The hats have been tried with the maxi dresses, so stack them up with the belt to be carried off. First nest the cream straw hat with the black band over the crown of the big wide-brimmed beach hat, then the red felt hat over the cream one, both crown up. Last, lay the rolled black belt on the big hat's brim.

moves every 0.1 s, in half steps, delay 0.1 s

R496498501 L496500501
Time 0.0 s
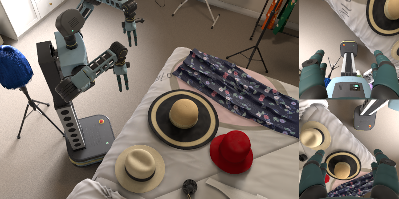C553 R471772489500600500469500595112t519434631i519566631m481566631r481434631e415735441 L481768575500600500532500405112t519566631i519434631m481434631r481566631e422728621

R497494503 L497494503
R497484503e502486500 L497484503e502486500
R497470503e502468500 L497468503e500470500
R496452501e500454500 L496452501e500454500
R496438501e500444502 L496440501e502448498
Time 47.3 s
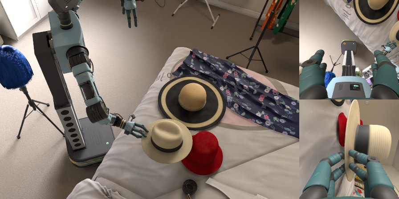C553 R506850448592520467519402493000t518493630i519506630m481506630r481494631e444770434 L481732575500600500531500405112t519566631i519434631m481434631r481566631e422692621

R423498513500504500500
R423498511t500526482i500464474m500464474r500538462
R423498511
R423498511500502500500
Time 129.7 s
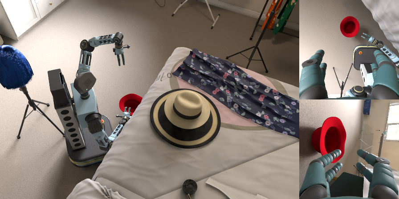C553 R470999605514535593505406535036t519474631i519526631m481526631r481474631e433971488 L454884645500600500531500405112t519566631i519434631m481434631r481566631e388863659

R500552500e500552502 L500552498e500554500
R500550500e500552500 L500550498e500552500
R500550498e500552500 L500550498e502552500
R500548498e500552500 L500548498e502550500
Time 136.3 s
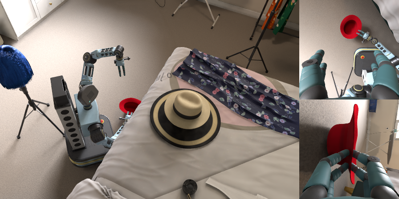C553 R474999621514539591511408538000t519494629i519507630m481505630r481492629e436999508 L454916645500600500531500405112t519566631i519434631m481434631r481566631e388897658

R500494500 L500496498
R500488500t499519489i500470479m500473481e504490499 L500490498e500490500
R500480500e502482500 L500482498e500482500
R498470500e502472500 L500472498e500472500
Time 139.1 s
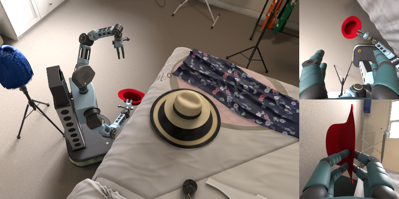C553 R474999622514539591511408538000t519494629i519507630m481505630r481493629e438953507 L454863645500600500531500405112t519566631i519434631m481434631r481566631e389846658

R498442500e500446500 L499446496e502446500
R498444500e500446500 L500446498e502448500
R498442498e500448498 L500444498e502448500
R500444498e500448500 L500446498e500448500
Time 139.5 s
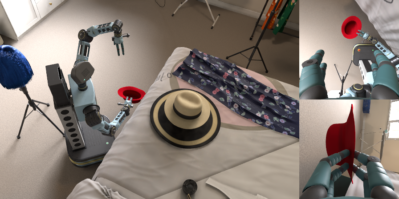C553 R474994622514539591511408538000t519494629i519507630m481505630r481493629e438944507 L454854645500600500531500405112t519566631i519434631m481434631r481566631e389837658

R500442498e500448498 L499444496e500448500
R500446498e498448502 L497448497e500448500
R498444498e498448500 L497448497e500448502
R498446498e498446502 L498448498e500448502
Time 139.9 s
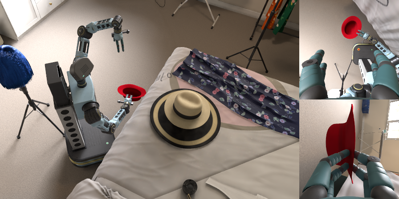C553 R474985622514539591511408538000t519494629i519507630m481505630r481493629e438935507 L454845645500600500531500405112t519566631i519434631m481434631r481566631e389828658

R498442498e500446500 L500444498e502446500
R500440498e502446500 L500442498e502446500
R500440498i500468476e502446500 L499442496e502446500
R500442498e500446500 L499444496e500446500
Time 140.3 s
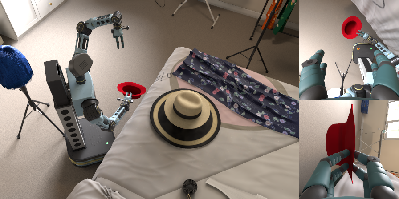C553 R474976622514539591511408538000t519494629i519507630m481505630r481493629e438926507 L454836645500600500531500405112t519566631i519434631m481434631r481566631e389819658

R498444498e498446502 L497446497e500446500
R498444498e498446502 L498446498e500446500
R498442498e500446500 L498444498e500446500
R500444498e500446502 L499446496e500448500
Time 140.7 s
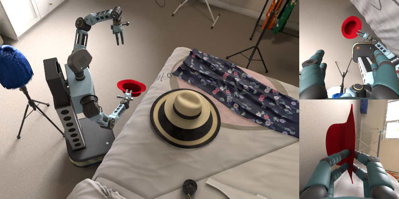C553 R474966622514539591511408538000t519494629i519507630m481505630r481493629e437916507 L454826645500600500531500405112t519566631i519434631m481434631r481566631e389809658

R500450498e499446504 L499452496e500450502
R500458498e496448509 L499460496e499454504
R500466498e495458507 L498468498e499464504
R498474498e497472505 L498476498e498474502
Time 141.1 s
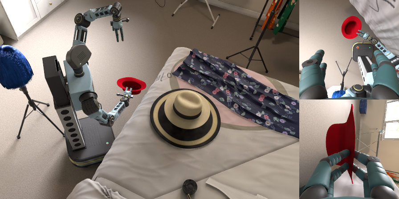C553 R474959622514539591511408538000t519494629i519507630m481505630r481493629e437907507 L454819645500600500531500405112t519566631i519434631m481434631r481566631e389801658

R498482498e498486502 L497484497
L499490496
R500494498
hold
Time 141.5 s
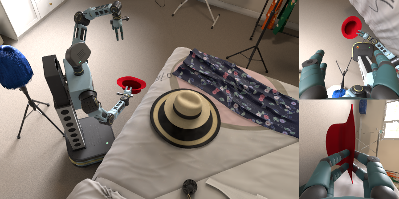C553 R474956622514539591511408538000t519494629i519507630m481505630r481493629e437903508 L454816645500600500531500405112t519566631i519434631m481434631r481566631e388797658

hold
hold
R500492498 L497494497
R500480498e500484500 L497482497e502486500
R500462498i500468475e500466500 L497464497e502466500
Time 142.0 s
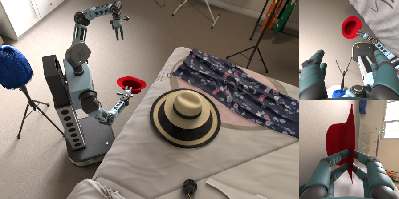C553 R474956622514539591511408538000t519494629i519507630m481505630r481493629e437903508 L454816645500600500531500405112t519566631i519434631m481434631r481566631e388797658

R498444498e502450498 L499446496e502450500
R498432498e503446493 L500434498e503442497
R498432498e503446493 L500434498e503442497
R500436498e501446496 L499440496e502444498
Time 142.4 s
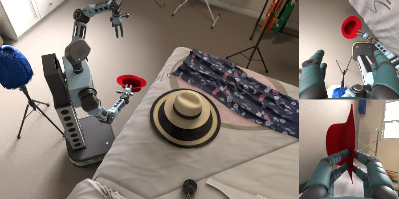C553 R474949622514539591511408538000t519494629i519507630m481505630r481493629e437897507 L454809645500600500531500405112t519566631i519434631m481434631r481566631e389790658

R500444498e500446500 L497448497e500448500
R498458498e495448507 L497460497e497454505
R498474498e496466509
hold
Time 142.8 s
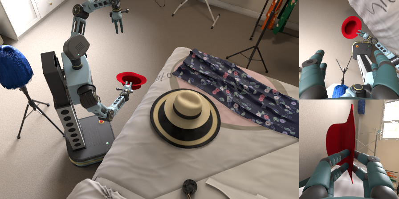C553 R474939622514539591511408538000t519494629i519507630m481505630r481493629e437888507 L454799645500600500531500405112t519566631i519434631m481434631r481566631e389781658

hold
hold
hold
hold
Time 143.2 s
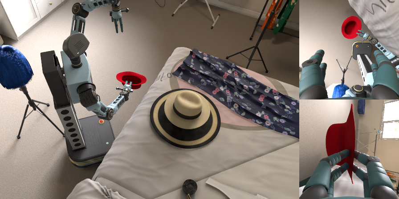C553 R474939622514539591511408538000t519494629i519507630m481505630r481493629e437885508 L454799645500600500531500405112t519566631i519434631m481434631r481566631e388779658

R500486498504498491500
R500474498506496480500t500517491i500467474r500525485
R500460498507492468500
R498450498507490459500
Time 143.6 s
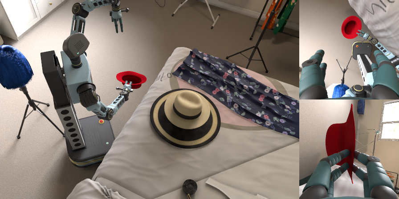C553 R474937622514537592507407537000t519494629i519507630m481505630r481493629e437886507 L454799645500600500531500405112t519566631i519434631m481434631r481566631e388779658

R498444498508488455500
R498442498510488453500
R500440498510488453500
R500440498512488452500
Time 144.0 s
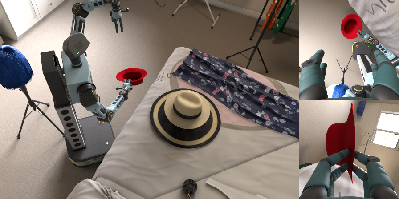C553 R474929622517530594481407533000t519494629i519507630m481505630r481492629e436887504 L454799645500600500531500405112t519566631i519434631m481434631r481566631e388779658

R498440498510488453500
R497442497510488453500
R500442498510488453500
R500442498510488453500
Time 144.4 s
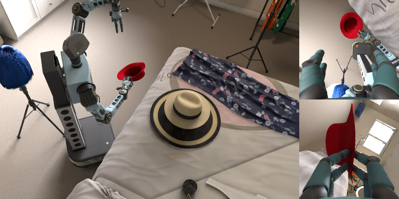C553 R474919622517520597454415526000t519494629i519507630m481505630r481492629e434888502 L454799645500600500531500405112t519566631i519434631m481434631r481566631e388779658

R502442498512488452500
R502442498512488452500
R503442495510488453500
R505440495510488453500
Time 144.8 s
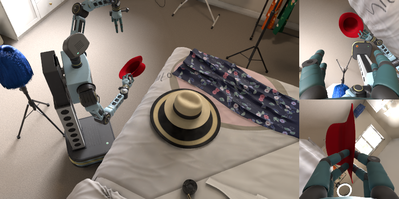C553 R474910622514510599431430517000t519494629i519507630m481505630r481492629e431888501 L454799645500600500531500405112t519566631i519434631m481434631r481566631e388779658

R508440490510488453500
R511440487510490453500
R513440485508496453500
R513438485505504452500
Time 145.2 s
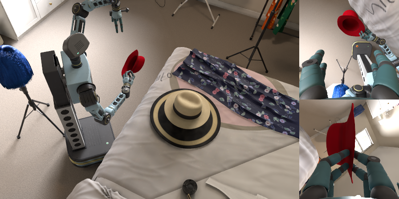C553 R475900621509502600413451509000t519494629i519507630m481505630r481492629e432888500 L454799645500600500531500405112t519566631i519434631m481434631r481566631e388779658

R514438482505510452500
R518438480505512452500
R523438474505512452500
R526436472504512452500
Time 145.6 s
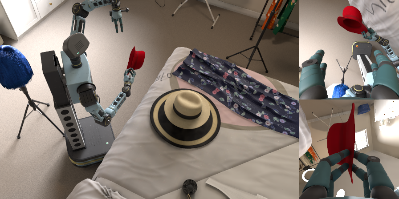C553 R478890618512497599403477511000t519494629i519507630m481505630r481492629e433888497 L454799645500600500531500405112t519566631i519434631m481434631r481566631e388779658

R528436471504512452500e499502486
R526436472506514454500
R526436472506514454500
R528436469505514452500
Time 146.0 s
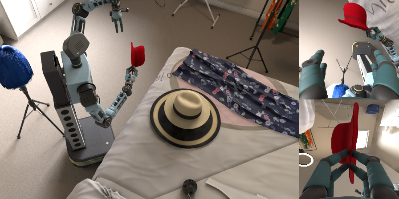C553 R483880614517492598402504518000t519494630i519506629m481504630r481492629e434888494 L454799645500600500531500405112t519566631i519434631m481434631r481566631e388780658

R528436469504512452500
R528436469504512452500
R528436469504512452500
R528436469505514452500i500470476m500475483r500527484
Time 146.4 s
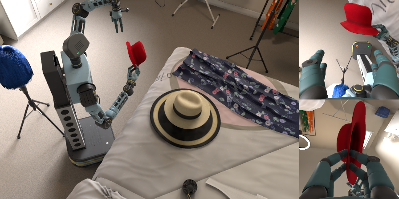C553 R488869609521485596408530525000t519493630i519505629m481504629r481492630e435888492 L454799645500600500531500405112t519566631i519434631m481434631r481566631e388780658

R528436469506514454500
R528438469506514454500
R529438467504512454500t499520489i500472478r500528482
R530440462504514452500
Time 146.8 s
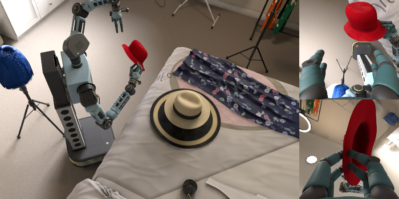C553 R494859604523476594422554533000t519492631i519504628m481503629r481491631e436888492 L454799645500600500531500405112t519566631i519434631m481434631r481566631e388780658

R533434456502518454500
R538430448501522457500i500473480m500476484
R542422439499526461500
R546420432498530464500e526490472
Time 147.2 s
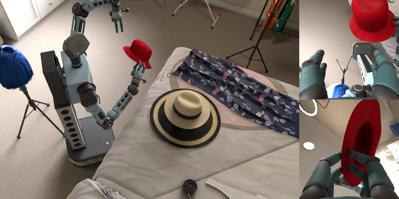C553 R499848597525470592443572539000t519492631i519504627m481503629r481491631e438887491 L454799645500600500531500405112t519566631i519434631m481434631r481566631e388780658

R545420428496532464500e525488468
R547420426496532464500e524488472
R546420424496532462500t500521488i500473481m500477485r500529481
R546422424497532462500
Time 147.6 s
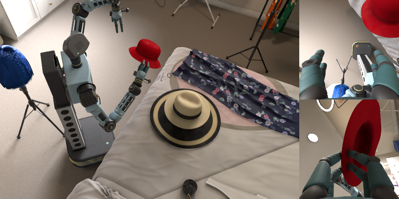C553 R508835586534466588468584545000t519492631i519504627m481503629r481491631e443885485 L454799645500600500531500405112t519566631i519434631m481434631r481566631e388779658

R546422424497532462500
R546424422498532464500
R546430414496532464500
R543436408496532464500i500474482r500530480
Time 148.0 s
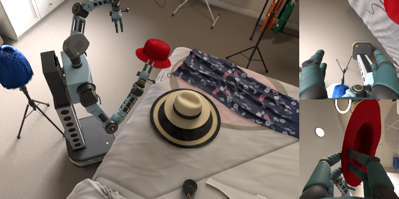C553 R517822573541460582496589545000t519492631i519504628m481503629r481491631e447883481 L454799645500600500531500405112t519566631i519434631m481434631r481566631e388779658

R539444399498530474500
R537454389501526485500
R531466382503524495500
R528474379503522497500
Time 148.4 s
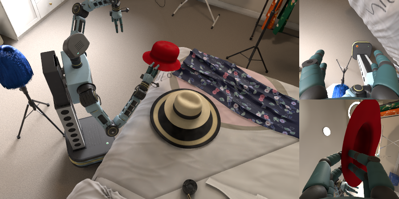C553 R524812556548455575518589542000t519492631i519504628m481503629r481491631e449880473 L454799645500600500531500405112t519566631i519434631m481434631r481566631e388779658

R526482377502520500500
R526484377502520500500
R525484375502520500500t499522487i500475483m500477486r500530479
R525484375504520499500
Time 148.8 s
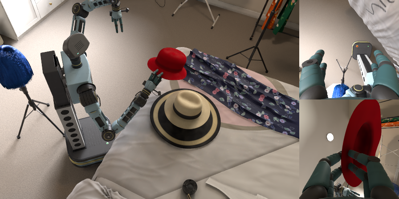C553 R530809535556455569523589539000t519492631i519504628m481503629r481491631e446878463 L454798645500600500531500405112t519566631i519434631m481434631r481566631e388779658

R525486375504520499500
R525486375504520499500
R526488377502520500500
R524486380502520500500
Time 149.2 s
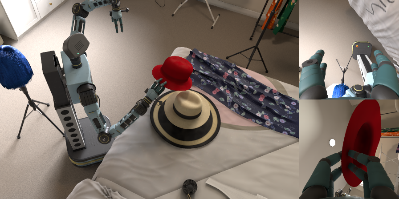C553 R535806514564454562528589537000t519492631i519505628m481503629r481491631e441877459 L454798645500600500531500405112t519566631i519434631m481434631r481566631e388779658

R521490395502518500500
R516492416504514499500
R509494449i500475484m500478486r500531478
hold
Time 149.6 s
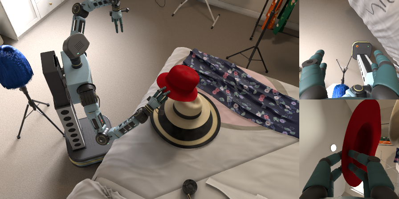C553 R539804495570454555532588534000t519492631i519505628m481503629r481491631e440876457 L454798645500600500531500405112t519566631i519434631m481434631r481566631e388779658

hold
hold
hold
hold
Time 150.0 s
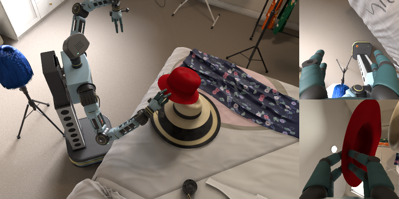C553 R540804492571453553532588534000t519492631i519505628m481503629r481491631e440876457 L454798645500600500531500405112t519566631i519434631m481434631r481566631e388779658

Rt500523487i500476485
R496500501500500498500
hold
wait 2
L512508489494498493500t500494500i500506500m500506500r500494500
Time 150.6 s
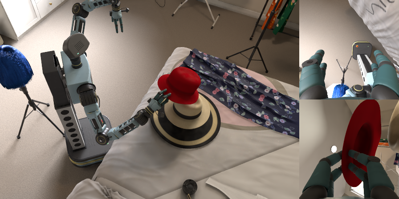C553 R539804493570453554533588534000t519492631i519505628m481503629r481491631e440876457 L454798645500600500531500405112t519566631i519434631m481434631r481566631e388779658

L528520477488496484500t500488500i500512500m500512500r500488500
Rm500478487r500532477 L545534465480494476500t500488500i500512500m500512500r500488500
L556542457475494469500t500489500i500511500m500511500r500489500
L563548451472492465500t500489500i500511500m500511500r500489500
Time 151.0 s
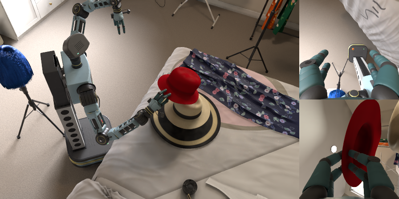C553 R539804492570453554533588534000t519492631i519505628m481503629r481491631e440876457 L460802641509599493533491406094t519554631i519445631m481445631r481555631e388781659

Rt499522486i500476486 L566548446471492461500t500489500i500511500m500511500r500489500
L568550446471492461500t500489500i500511500m500511500r500489500
L568550446471492461500t500489500i500511500m500511500r500489500e492534520
L568550446469492462500t500489500i500511500m500511500r500489500
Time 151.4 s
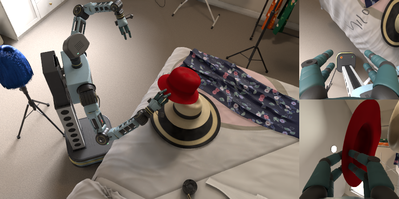C553 R539804493570453554533588534000t519492630i519505628m481504629r481491630e440876457 L472811632530593478533469411069t519542631i519456631m481456631r481544631e388787663

L568550446469492462500t500488500i500511500m500511500r500489500
L568550446469492462500t500488500i500512500m500512500r500488500
L568552448471492461500t500493500i500512500m500512500r500488500
L566552446471490461500t500494500i500505500m500505500r500495500
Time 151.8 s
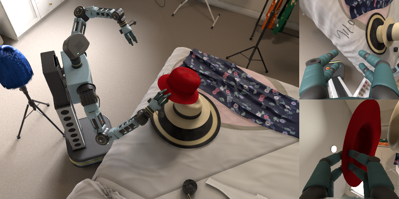C553 R539804493570453554533588534000t519492630i519505628m481504629r481491630e440876457 L485819622549580465528448419043t519528631i519469632m481469632r481531632e388793666

L563550445469490462500i500506500m500506500r500494500
Rt500523486i500477487m500479488r500532476 L559548442468492460500t500495499i500506499m500506499r500494499e516522507
L556546440469492462500t500490497i500516496m500516496r500484496
L553546433469492464500t500499500i500502500m500502500r500498500
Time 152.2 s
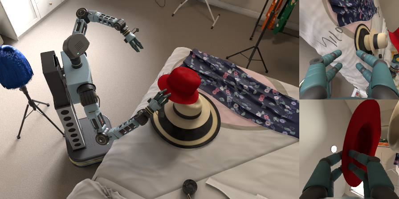C553 R539804493570453554533588534000t519492630i519505628m481504629r481491630e440876457 L497827613567561457519430431030t519523631i519476631m481476631r481524631e390798668

L553546425469492470500e555498488
Re503504505 L549550407467496479500t500505501e577514485
L545550391465500489500e593552487
L538550379465502498500t500501500e600596490
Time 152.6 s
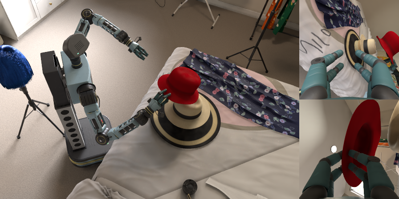C553 R539804492570453553533588534000t519492630i519505628m481504629r481491630e440876457 L507835600577541451510417445028t519522631i519478631m481478631r481522631e398798667

L533546376463502500500i500499500m500499500r500501500e597624484
R496496501 L530542376463500500500
L528540377463498500500
Rr500533475 L527538375463498500500
